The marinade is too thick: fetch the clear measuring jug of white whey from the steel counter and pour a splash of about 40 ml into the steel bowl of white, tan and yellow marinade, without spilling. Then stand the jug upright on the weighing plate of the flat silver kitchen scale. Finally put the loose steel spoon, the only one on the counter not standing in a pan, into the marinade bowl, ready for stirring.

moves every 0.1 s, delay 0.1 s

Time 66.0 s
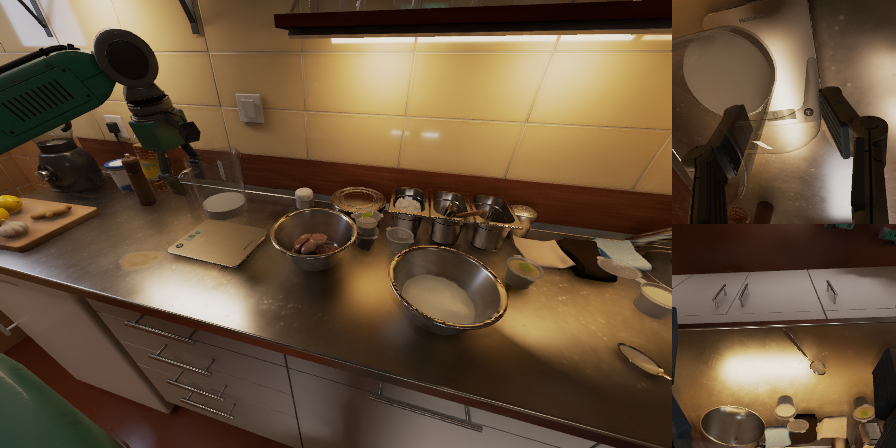C533 R634527230500600499413500549116e552458217 L424555372504599516475516404049e364534311 E530533

L491496501501493500500
hold
L500497498502499500500
hold
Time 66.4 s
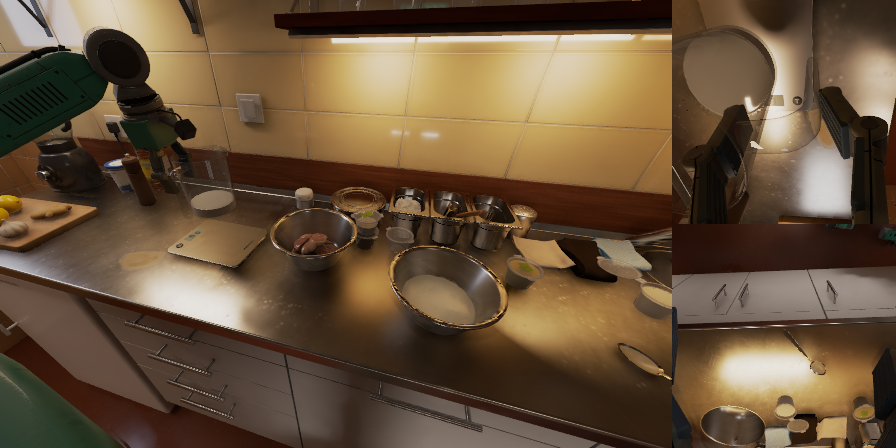C533 R634527230500600499413500549116e552458217 L421554373503599516484516403049e363535310 E530533

hold
R501499498500500500460 L501503499
R501499498500500500460 L502511499
R500499498500500500460 L502522499
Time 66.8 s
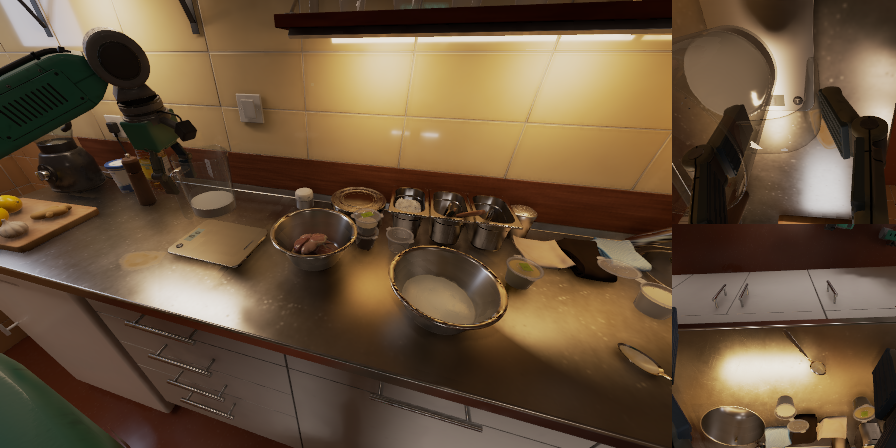C533 R634527230500600499413500549116e552458217 L421556373503599517484517403049e363537310 E530533

R500499498 L502529498
R500499498500500500460 L501531498
R501500499501500500460 L501530498
R501504502502498500464 L501524498
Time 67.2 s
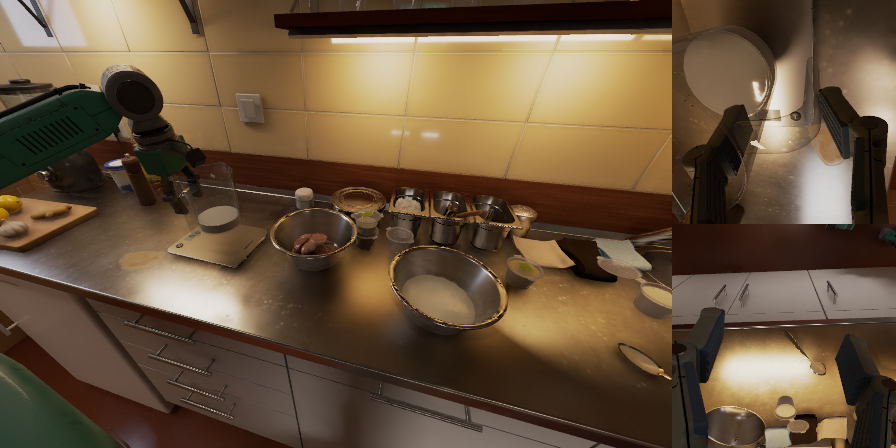C533 R634527230500600499413501549067e552458217 L421570373503599517484517403049e361544308 E530533

R502508507502496500500 L501518498
R502515514503493500500 L501511498
R503521520505490500500 L501506499500500500531
R504527525507487499500 L500502499
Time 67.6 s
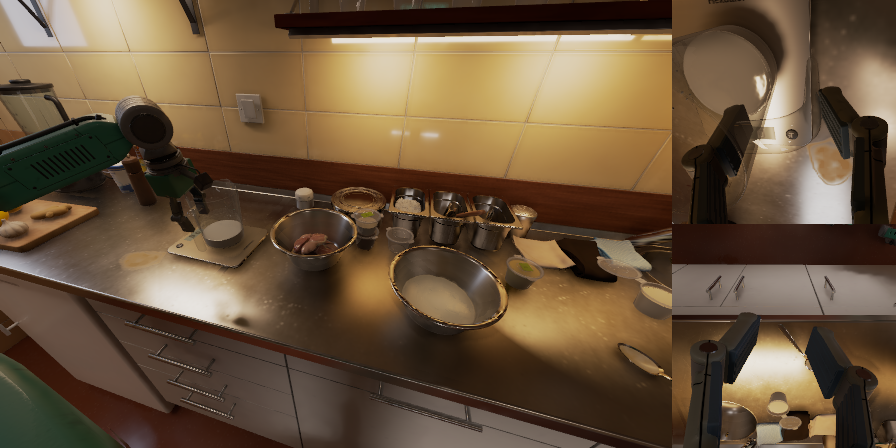C533 R634532236500600503409499542036e555458217 L422579373503599517484517403049e361547308 E530533

R504530529508486499500
R503532531509485500500e522500502
R504532532509485499500 L501498498501500500500
R504532532509485499500 L501498498
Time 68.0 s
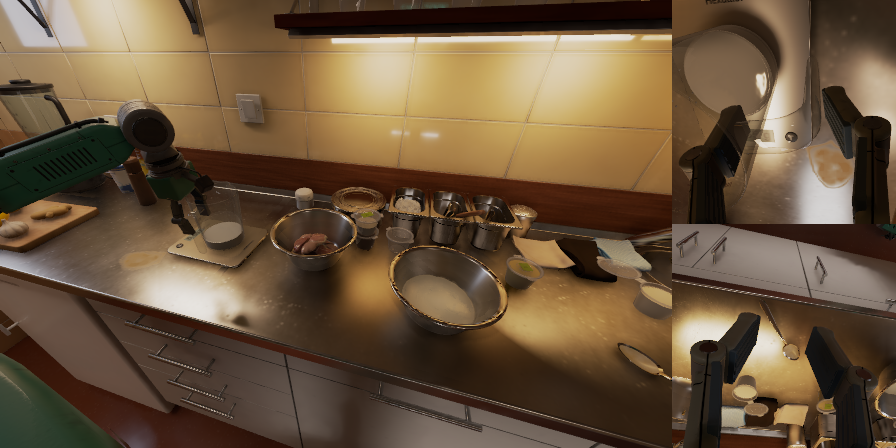C533 R635546249498599514402495521036e565457217 L421579373503599517484517403074e361547307 E530533

R503532532509485499500 L500497498
R504532532509485499500 L500492498
R504532532509485499500 L500486499
R504532532509485499500e541511505 L500476499
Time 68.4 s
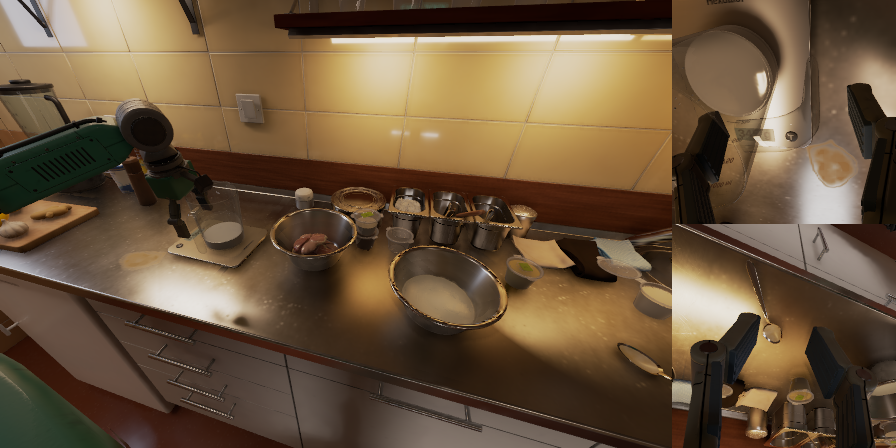C533 R637560264494597525400495498036e582459217 L421577373503599517484517403080e361546308 E530533

R504532532509485499500 L501468498
R504532532509485499500 L502462498
R504532532508486499500 L504460497
R504533531507489499500 L512460495
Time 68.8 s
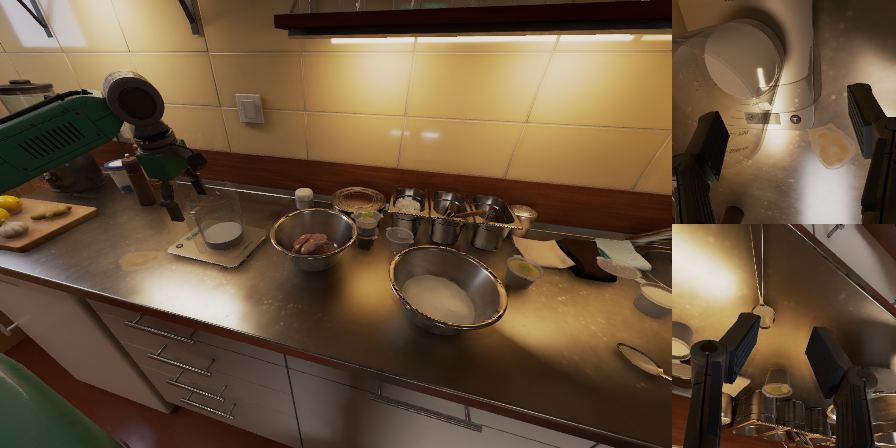C533 R638575279488593535403497475036e600467220 L422564373503598517484517403080e362539310 E530533

R503532529505492499500 L521464493e511471511
R503530525504495500500 L526471491e513472511
R503526521 L526479491
R502519515501499499500 L520483493
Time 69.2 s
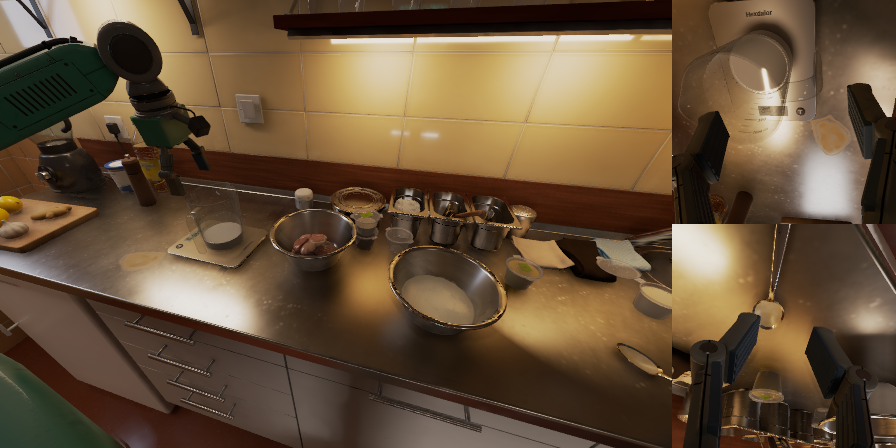C533 R639590291484591539407499464036e612478227 L431550370502599517484517403080e367527314 E530533

R501511509 L513489494
R500505504 L505494496
L501497498
hold
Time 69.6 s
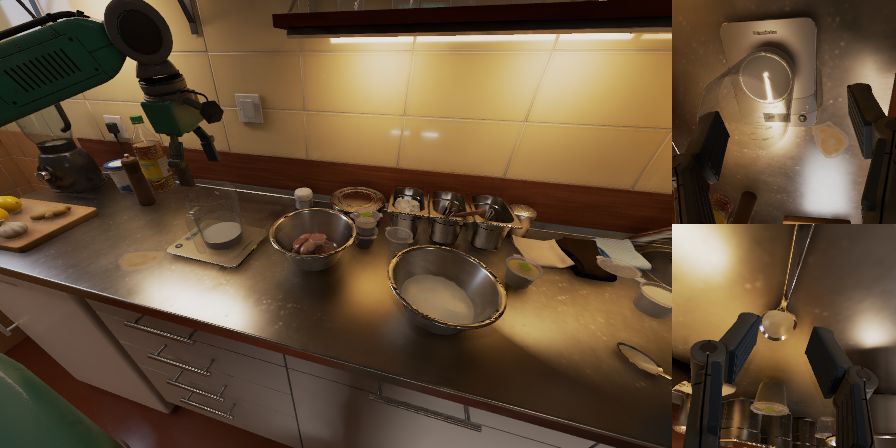C533 R639594295485591539407500463036e613481230 L435546369503599517484517403080e368523315 E530533

hold
hold
hold
R501498497
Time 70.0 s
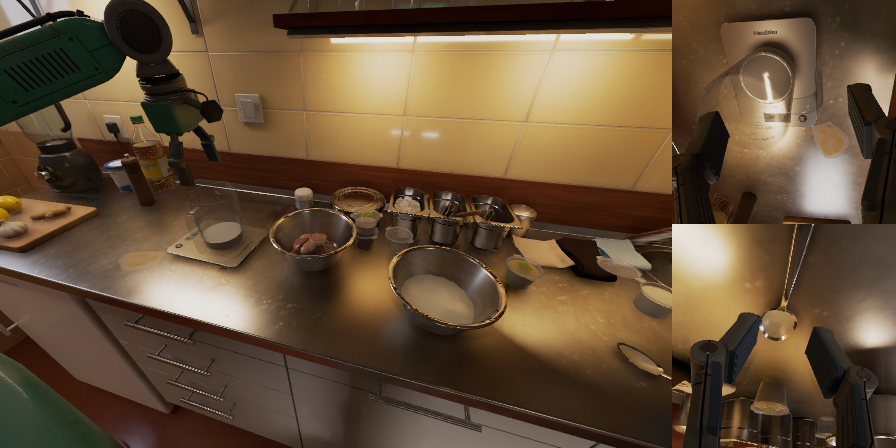C533 R639594295485591539407500463036e613481229 L435546369503599517484517403080e368523315 E530533

hold
R501498497
hold
hold
